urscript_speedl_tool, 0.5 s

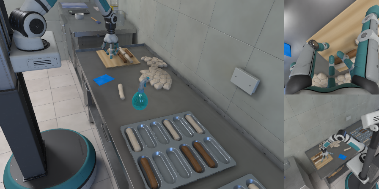R -181 627 1394, 1 100 -1, 91 0 42, 32, tips 0 -24 147, 109 -35 133, 14 19 147, -14 19 146, -113 -37 129. Base. Camera 1467, 5 58 81, 100 -8 0

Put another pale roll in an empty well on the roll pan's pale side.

speedl(in_tool([0.230, 0.088, 0.015, 0.00, 0.00, -0.01]), a=5)
rq_move(203)
set_thumb([0.000, 0.000, 0.000])
set_index([0.000, 0.000, 0.000])
set_middle([0.000, 0.000, 0.000])
set_ring([0.000, 0.000, 0.000])
set_little([0.000, 0.000, 0.000])
set_base([0.000, 0.000, 0.000])
